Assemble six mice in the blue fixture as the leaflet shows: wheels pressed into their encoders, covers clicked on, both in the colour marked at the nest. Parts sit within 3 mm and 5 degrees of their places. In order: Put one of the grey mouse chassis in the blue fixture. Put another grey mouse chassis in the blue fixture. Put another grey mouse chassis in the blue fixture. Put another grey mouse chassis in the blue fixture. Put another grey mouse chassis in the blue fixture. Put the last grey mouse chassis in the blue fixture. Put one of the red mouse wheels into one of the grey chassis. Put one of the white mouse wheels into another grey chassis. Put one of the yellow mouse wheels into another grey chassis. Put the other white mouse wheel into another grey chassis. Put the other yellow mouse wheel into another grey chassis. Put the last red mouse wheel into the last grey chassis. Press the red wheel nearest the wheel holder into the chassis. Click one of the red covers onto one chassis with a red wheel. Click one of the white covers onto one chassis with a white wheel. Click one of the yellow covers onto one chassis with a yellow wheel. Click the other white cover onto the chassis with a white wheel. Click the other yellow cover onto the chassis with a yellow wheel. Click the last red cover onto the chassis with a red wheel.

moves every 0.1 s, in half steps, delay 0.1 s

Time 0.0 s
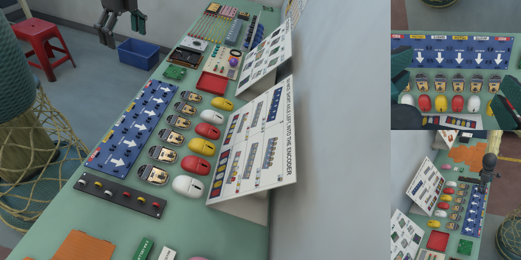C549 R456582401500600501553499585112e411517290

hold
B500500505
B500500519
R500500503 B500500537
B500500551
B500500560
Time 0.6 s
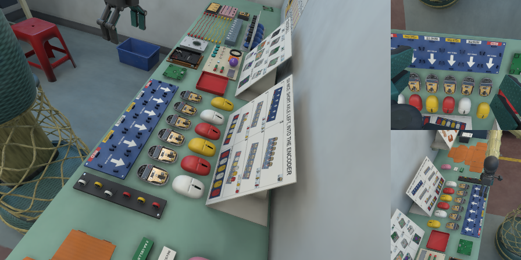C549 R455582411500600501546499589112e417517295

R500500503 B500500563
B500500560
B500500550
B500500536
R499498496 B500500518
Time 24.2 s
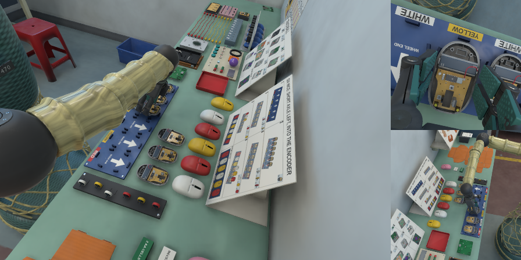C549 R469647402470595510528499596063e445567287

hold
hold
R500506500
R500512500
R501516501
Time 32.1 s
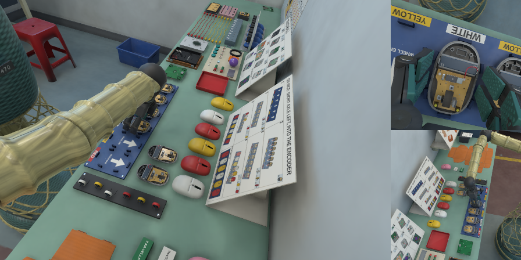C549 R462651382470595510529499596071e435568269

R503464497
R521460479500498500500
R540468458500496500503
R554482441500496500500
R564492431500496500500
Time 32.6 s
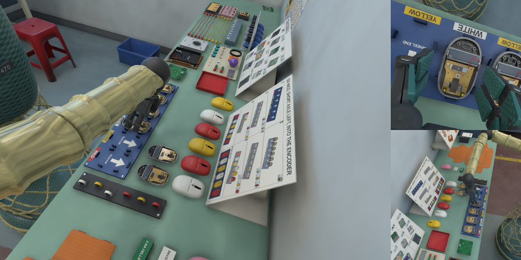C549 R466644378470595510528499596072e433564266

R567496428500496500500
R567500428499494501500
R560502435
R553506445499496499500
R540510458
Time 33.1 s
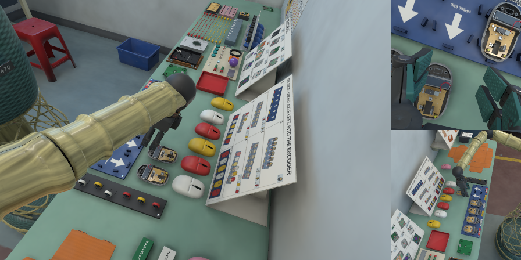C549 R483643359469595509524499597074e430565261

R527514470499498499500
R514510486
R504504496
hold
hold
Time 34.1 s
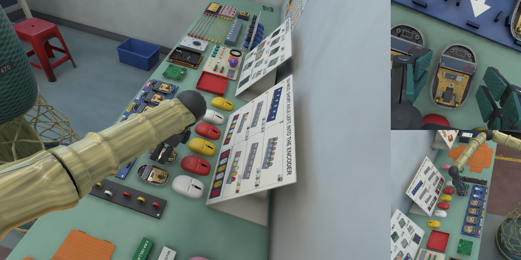C549 R490650352469595508522499598074e430570260

R500512500
R500504500
hold
R500498503500500500483
hold
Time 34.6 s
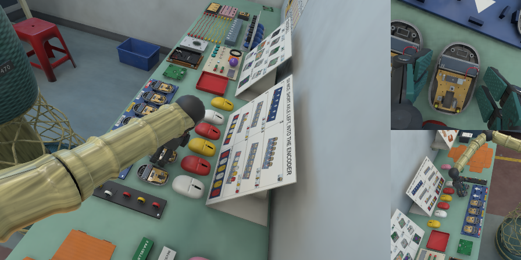C549 R490654352469595508522499598074e430572260

R500500500
hold
hold
R500500500500500500493
R500500500500500500504
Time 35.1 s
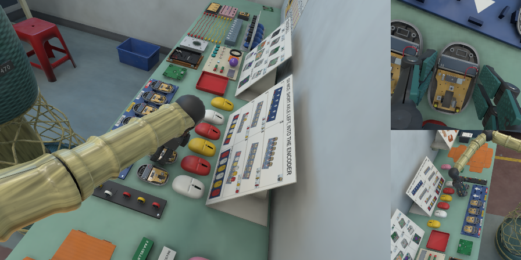C549 R490653352469595508522499598063e430572260

hold
hold
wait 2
R499488501
R497474503
R482468507
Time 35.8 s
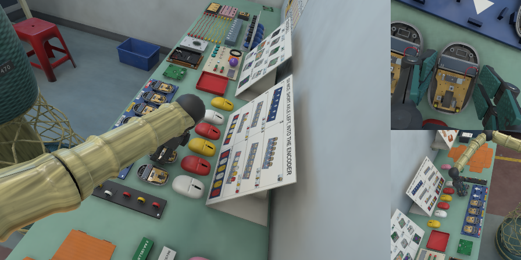C549 R490652352469595508522499598063e430571260

R462472513500502500500
R439482518500504500500
R424488522500504500500
R415494525501504501500
R415498525501506501500
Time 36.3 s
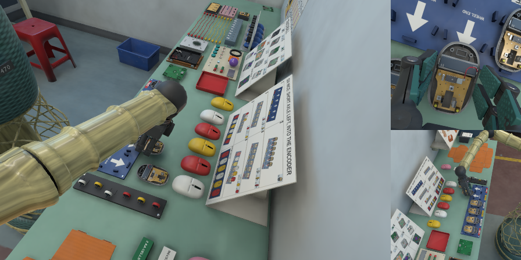C549 R475646356471595508525499597063e426567256

R424502522
R433502521500504503500
R449502517
R465504513500502500500
R480504506
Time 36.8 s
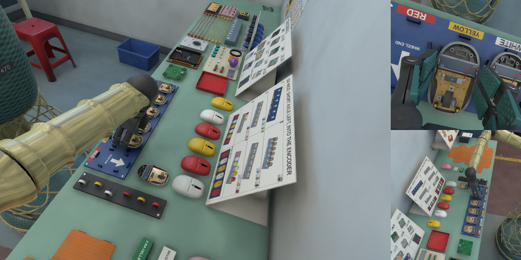C549 R458647361470595509528499596063e423565252

R491500503
hold
hold
R500506503
R500510503
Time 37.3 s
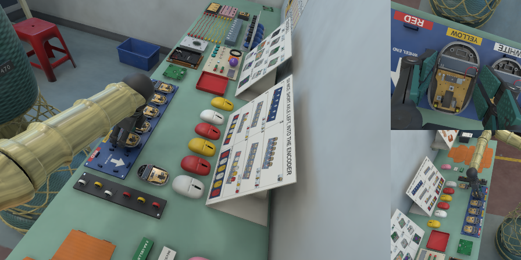C549 R456647362470595510528499596063e422565252

R499514501
R500516500
R500514500
R500510500501502501510
R499504501500502500508
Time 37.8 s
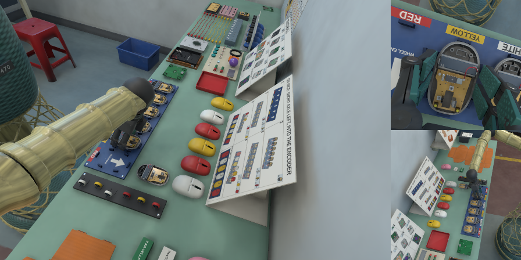C549 R456651362470595510529499596063e423567252

R500500500500500500500
hold
R500500500
hold
hold
R499482501e497498497
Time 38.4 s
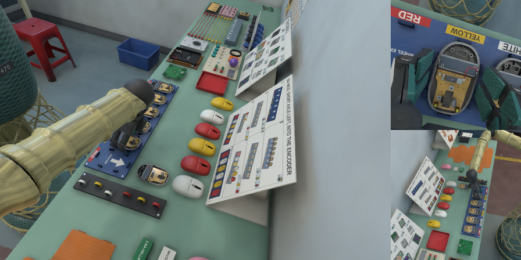C549 R456651362470595510529499596071e423567252

R503466497
R520462480
R540468458500498500503
R556480440
R564492431499498501500
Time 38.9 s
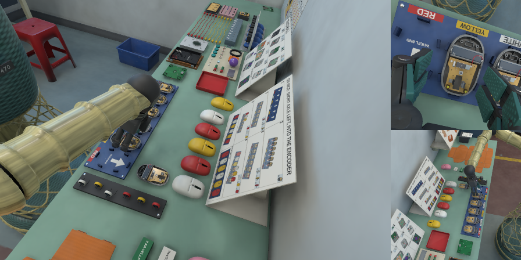C549 R461644356470595510528499596074e420565250

R567498428
R567500428499498499500
R563502432
R553504442499498499500
R540510458
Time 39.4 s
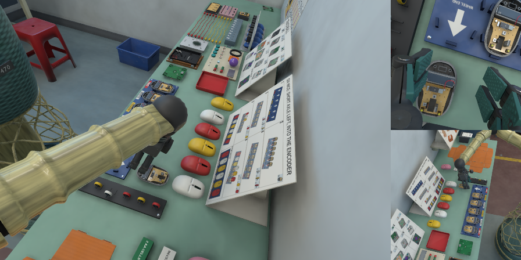C549 R479643337470595510527499596074e417565246

R528512472
R514510486
hold
hold
hold
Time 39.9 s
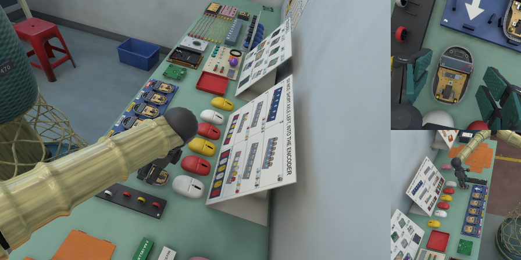C549 R484646331470595509526499596074e417566246

hold
R500514500
R501530499
R501534499e501524499
R500528500
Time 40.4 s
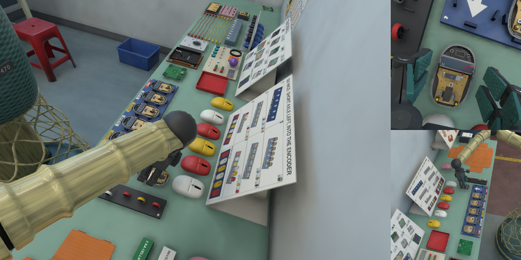C549 R484650331470595509526500596074e417568246

R499520501
R500512503
hold
hold
R500500500500500500483
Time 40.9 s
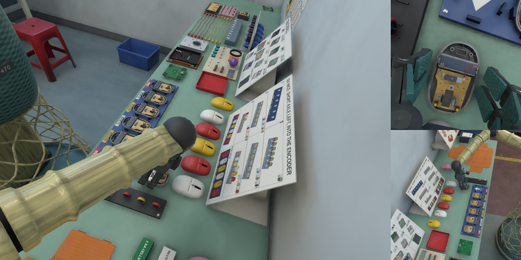C549 R484653331470595509526499596074e418571246

hold
hold
hold
hold
R499500501500500500493
R499500501500500500504
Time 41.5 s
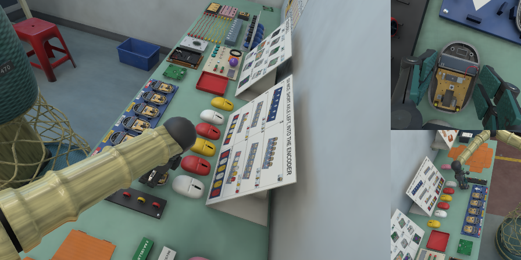C549 R484653331470595509526499596063e418571246

hold
hold
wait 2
R500486500
R497474500
R480468506
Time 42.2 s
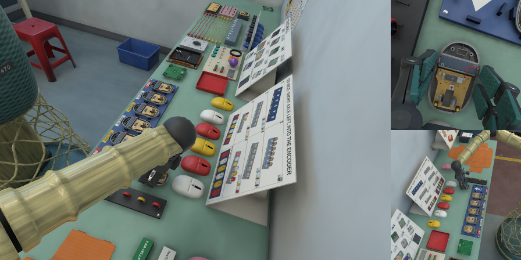C549 R484653331470595509526499596063e418570246

R460472514
R439480521
R422488524501502501500
R414496526
R415498525501502501500
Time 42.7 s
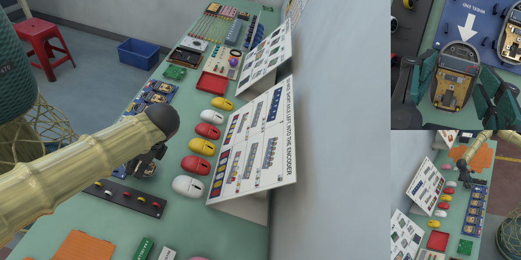C549 R472647335471595509527499596063e413566241

R423500525
R433500521500502503500e485502487
R449504517e489508489
R463504511
R479502507
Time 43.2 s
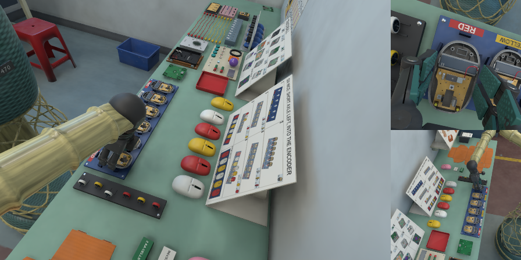C549 R453647341470595510528499596063e407566237

hold
hold
hold
R501506501
R501512501
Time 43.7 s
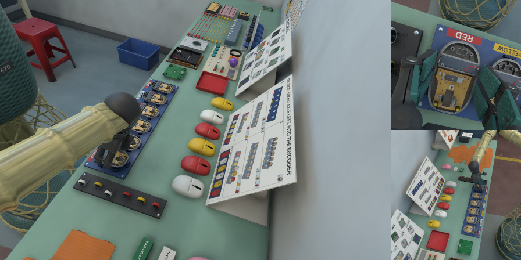C549 R450647342470595510528499596063e407566236

R500514500499500499500
R500514500
R500512500
R501510501500500500510
R501504501500500500508
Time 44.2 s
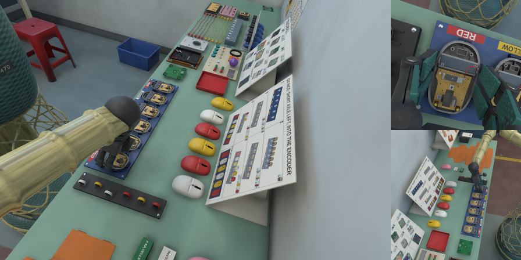C549 R450651342470595509528500596063e408568237

hold
hold
hold
hold
R499482501
R500466500500504500500
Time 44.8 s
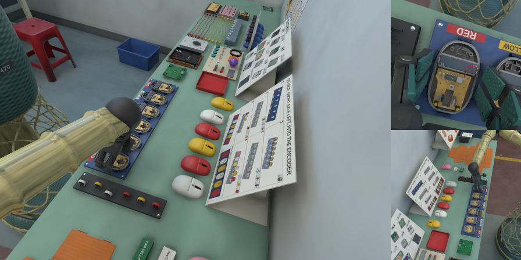C549 R450651342470595509528500596071e408568237

R506462489500516500500
R510470479500528497462
R513480470500536497500
R513488470499538499500
R514494472499538499500
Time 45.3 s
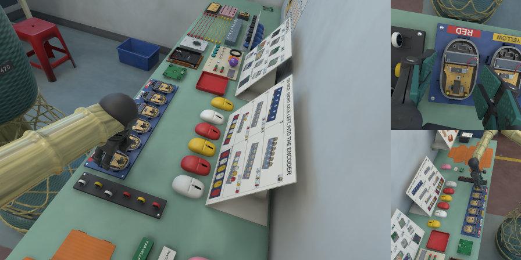C549 R452644338474595514545499589053e402564233

R516496473497538497500e468502479
R514498472497538497500e466504477
R513498470497538497500
R516498470497538497500
R514500472497538497500
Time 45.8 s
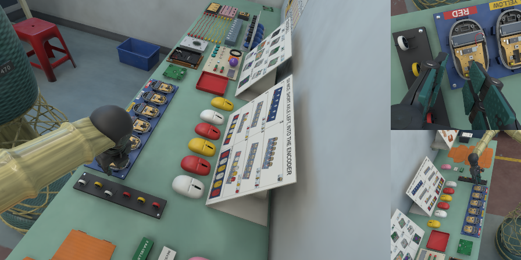C549 R456642330482596521574499567033e393564227

R514500472499540499500
R513500470499538499500
R514500469497538497500
R516500470496538499500
R514500472496538499500
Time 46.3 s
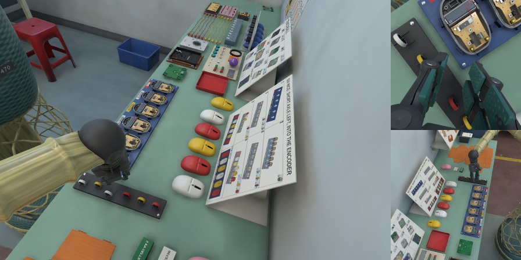C549 R460643322492597524593499536033e385563222

R514500472496538499500
R514500472497538500500e476502487
R516500470499538499500e477506489
R514504469497538500500e483504491
R514506472496538499500
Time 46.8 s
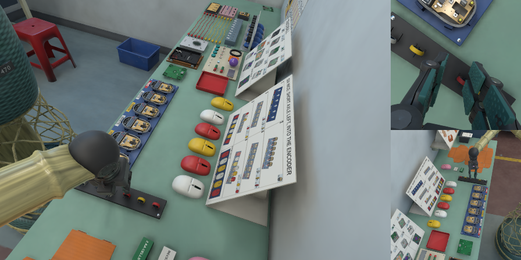C549 R464643314500597523600499501033e379563220

R513512473496536499500
R511514477497530500500
R506510486499518501500
hold
hold
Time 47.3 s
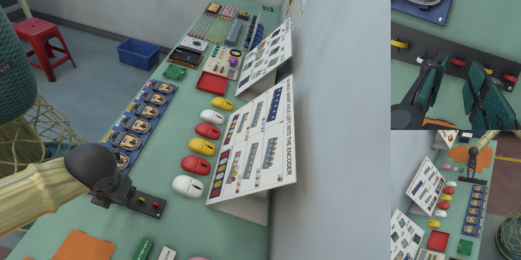C549 R467646307506598520596500473033e377563218

hold
hold
R501510501
R501520504500502500500
R500522503
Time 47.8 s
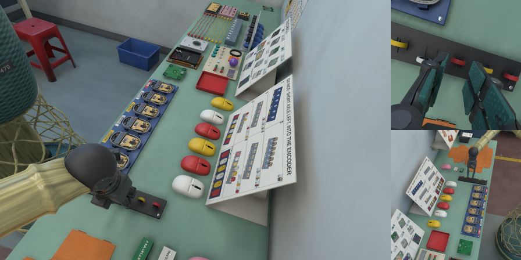C549 R467646307506598519596500472033e377563218

R499516501
R500512500
R500508500
hold
hold
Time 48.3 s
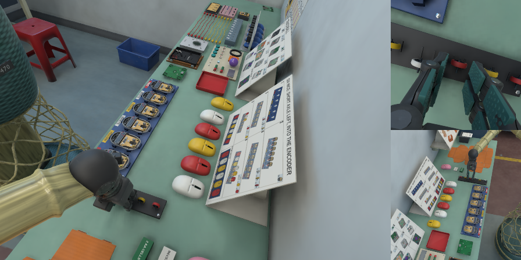C549 R467651307506598519596500472033e378564219

R499500501500500500477
hold
hold
hold
hold
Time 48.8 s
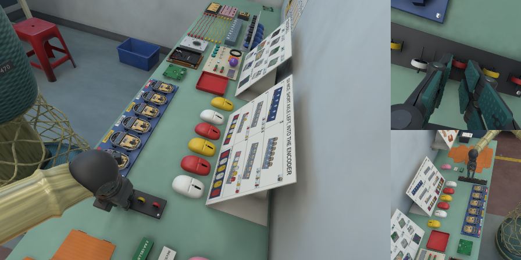C549 R467651307506598520596500472022e378564219

hold
R501490501
R501480504
R503464523
R505456545
R511464576
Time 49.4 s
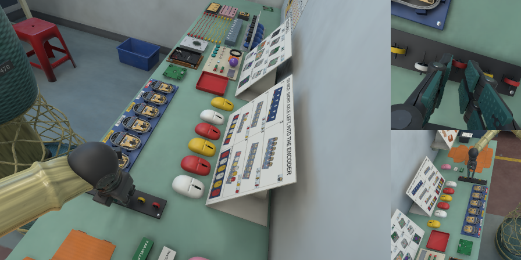C549 R468646310506598520596500471022e378563219

R515482600e573486540
R516494610e585490551
R518500612e585490554
R516500613501500499500e585488560
R515500612e582492563
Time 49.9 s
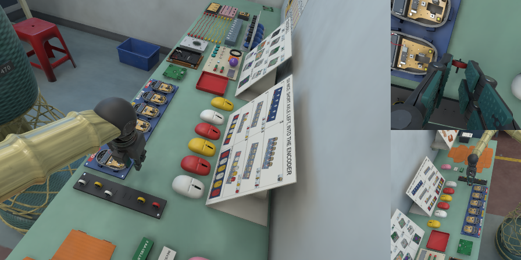C549 R472642337506598519596500472022e398558231

R515500612e579496566
R516500610
R516498610
R516498610
R516500613
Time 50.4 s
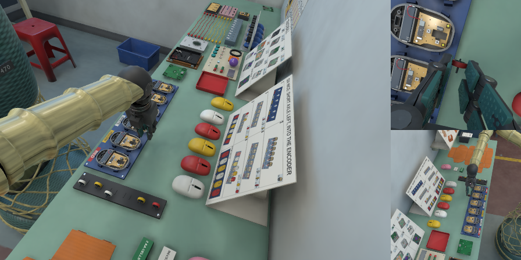C549 R476642367506598519596500472022e419555251

R515500612e565502585
R515500612e562504591
R515500612e556500591
R515500612e553502596
R515500612e548506594
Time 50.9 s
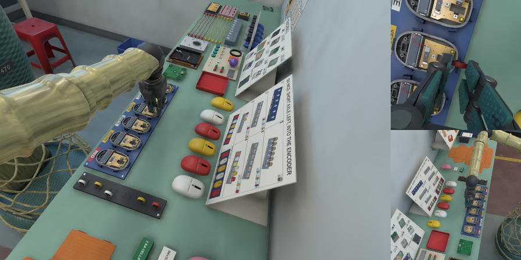C549 R480642398506598519596500472022e437554275

R516500610500502497500e543506598
R515500609
R515502603501500499500
R512506592
R511514568
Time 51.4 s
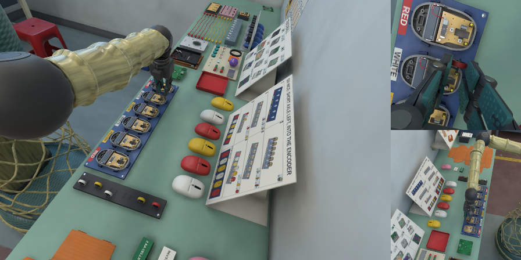C549 R484642427506598519596500471022e448556302

R507520544
R503514520
R501506504
hold
hold
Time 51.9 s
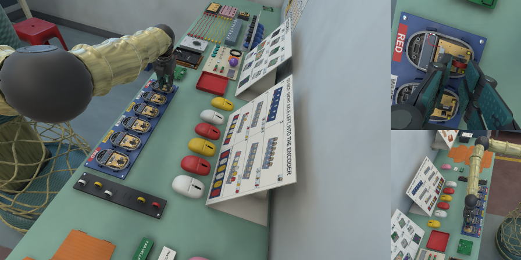C549 R485646435506598520596500471022e451559313

R501506499503500500500
R504514499504500499500
R503514497
R501512499
R499508501
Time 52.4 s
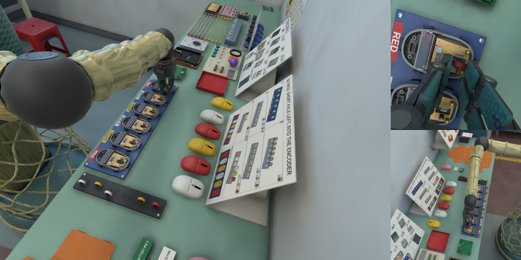C549 R486648435507597521596500471022e451561312

R499506501
hold
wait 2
R499500499501498501500
R499502499
R500504500
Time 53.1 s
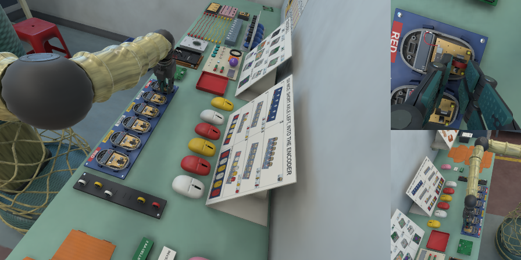C549 R486649435507597522596500472022e451561311

hold
hold
R499506501
R499508501499502501500
R500508503
hold
